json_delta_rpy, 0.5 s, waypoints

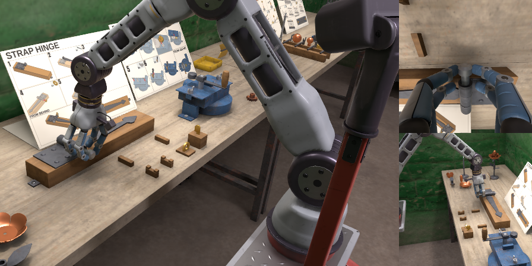R 899 101 72, 11 0 -99, -1 100 0, 20, tips 19 -18 146, 18 18 146, -18 27 144, -18 -27 145. Base. Camera 159 788 695, 43 -76 -48, -83 -54 11

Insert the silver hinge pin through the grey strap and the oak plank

{"arm": {"position": {"x": 20.4, "y": -0.3, "z": -0.7}, "rotation": {"roll": 0.2, "pitch": -0.5, "yaw": 0.0}, "grip": 0.04, "thumb": {"thumb_x": -0.1, "thumb_y": 17.7, "thumb_z": -7.5}, "index": {"index_x": 0.0, "index_y": -25.1, "index_z": -11.4}, "middle": {"middle_x": 0.0, "middle_y": 0.2, "middle_z": 0.0}, "ring": {"ring_x": 0.0, "ring_y": -0.3, "ring_z": 0.0}}, "base": {"forward": -0.1, "left": 0.0, "turn_left": 0.0}}
